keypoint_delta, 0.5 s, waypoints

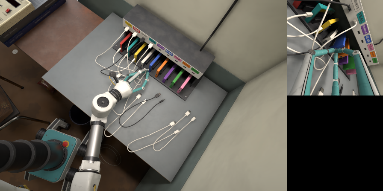R 77 790 380, 64 32 70, 74 -47 -47, 0, tips 0 -8 199, 3 2 198, -6 6 200. Base. Camera 841, 8 95 31, 100 -8 0

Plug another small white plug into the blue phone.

R501513496505475506497479509t500511497i491494496m513490494 B500500500
